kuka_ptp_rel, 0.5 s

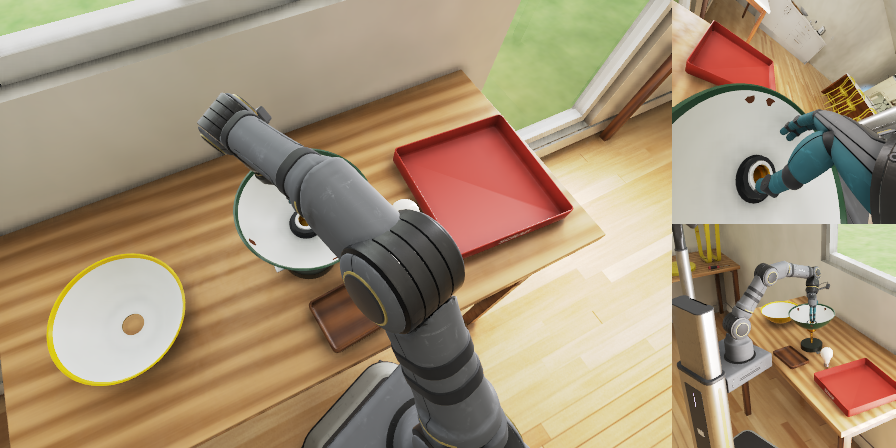R joints 13 34 8 77 -26 100 146, 450 -130 190, 0 -1 -100, -85 -53 0, 67, tips 13 0 104, 20 79 106, 6 79 105. Torso joints 534. Base. Camera 180 107 797, 32 -34 -88, -71 -70 1

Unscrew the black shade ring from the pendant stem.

PTP_REL {A1 1.11, A2 3.60, A3 1.98, A4 -1.06, A5 1.12, A6 -0.83, A7 5.44}
GRIP(67.3)
